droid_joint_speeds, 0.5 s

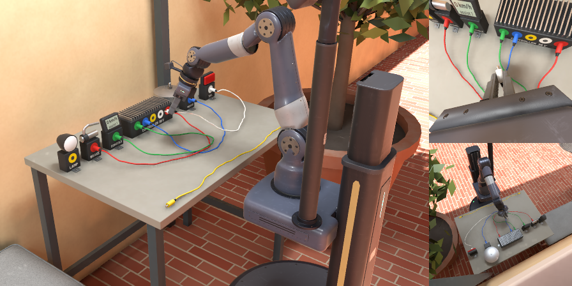R joints 2 23 90 21 45 -46, 558 37 134, 38 24 -89, 53 -85 0, 13. Torso joints 396. Base. Camera -562 1315 886, 52 -72 -46, -81 -59 1

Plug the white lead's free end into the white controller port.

[0.06, 0.21, -0.26, -0.38, -0.10, 0.86, 1.00, 0.000, 0.000, 0.000, 0.000]
